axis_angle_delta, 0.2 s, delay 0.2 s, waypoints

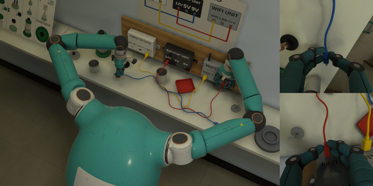R 567 -256 110, 3 7 -100, 9 99 7, 9, tips 0 -14 144, 12 10 145, -12 15 146. L 434 248 50, -2 6 -100, -95 -30 0, 5, tips 0 11 145, 12 -11 146, -12 -12 147. Base. Camera -583 -409 1567, 51 27 -81, 47 -88 0

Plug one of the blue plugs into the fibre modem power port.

right position: -1.1 -0.4 2.8; gripper: 2.3; thumb: 0.0 -0.6 0.2; index: 0.0 1.1 0.1; middle: 0.0 0.5 0.1
left position: 1.6 0.1 2.4; rotation: 0.00 0.00 -1.00 17.2; gripper: 0.0; thumb: 0.0 -2.3 -1.3; index: 0.0 1.6 -0.8; middle: 0.0 2.0 -0.9
base: 0.1 0.0 0.0
